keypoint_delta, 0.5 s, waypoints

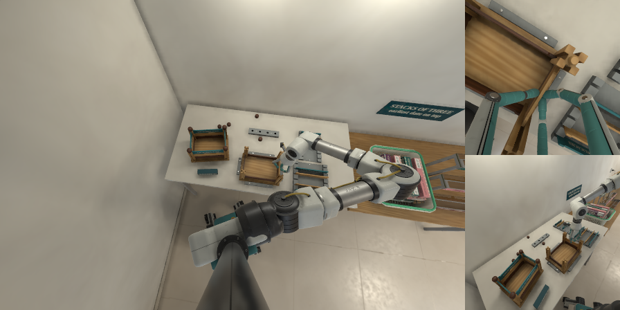R 291 1039 349, -2 100 2, 99 2 -15, 5, tips 0 -13 200, 6 4 198, -6 4 199. Base. Camera 1133, -1 92 38, 100 1 0

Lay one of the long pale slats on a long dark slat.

R541432476489499513515500489t500496500i509505501m492504500 B500500500
